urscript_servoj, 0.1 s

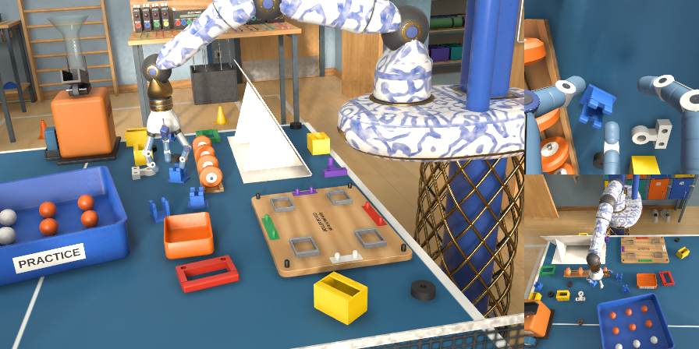R joints 5 69 -11 57 12 55 11, 659 -113 71, 0 -1 -100, 89 -46 0, 61, tips 0 -39 147, 33 19 146, -33 19 146. Torso joints 591. Base. Camera 604 1261 566, -13 -92 -37, -99 16 -5
servoj([0.0910, 1.2025, -0.1952, 0.9976, 0.2120, 0.9623, 0.1955])
rq_move(146)
set_thumb([0.000, -0.039, 0.147])
set_index([0.033, 0.019, 0.146])
set_middle([-0.033, 0.019, 0.146])
set_torso([0.591])
set_base([0.000, 0.000, 0.0000])

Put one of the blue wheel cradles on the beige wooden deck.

servoj([0.1009, 1.1836, -0.1941, 1.0314, 0.2116, 0.9459, 0.1788])
